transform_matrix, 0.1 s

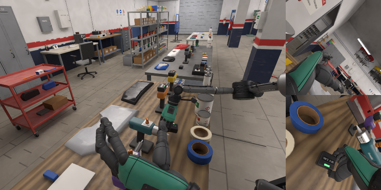R 536 -251 953, 21 -24 -95, -2 97 -25, 41, tips 14 22 124, 22 84 125, 4 71 124, -12 73 122, -28 75 109. L 502 218 1336, 54 -83 14, -80 -56 -22, 96, tips 15 12 123, 21 -106 124, 4 -106 125, -13 -107 122, -28 -104 102. Camera 393 415 1526, 36 -80 -48, -92 -39 -4
right matrix: -0.977 -0.019 0.214 0.536 -0.070 0.969 -0.238 -0.251 -0.203 -0.247 -0.948 0.953; gripper: 0.041; thumb: 0.014 0.022 0.124; index: 0.022 0.084 0.125; middle: 0.004 0.071 0.124; ring: -0.012 0.073 0.122; little: -0.028 0.075 0.109
left matrix: -0.259 -0.802 0.539 0.502 -0.010 -0.555 -0.832 0.218 0.966 -0.221 0.136 1.336; gripper: 0.096; thumb: 0.015 0.012 0.123; index: 0.021 -0.106 0.124; middle: 0.004 -0.106 0.125; ring: -0.013 -0.107 0.122; little: -0.028 -0.104 0.102

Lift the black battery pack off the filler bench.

right matrix: -0.979 0.033 0.202 0.539 -0.019 0.968 -0.248 -0.249 -0.203 -0.247 -0.947 1.008; gripper: 0.026; thumb: 0.018 0.050 0.115; index: 0.020 0.058 0.120; middle: 0.004 0.069 0.124; little: -0.027 0.075 0.109
left matrix: -0.259 -0.802 0.539 0.501 -0.010 -0.556 -0.831 0.219 0.966 -0.221 0.136 1.336
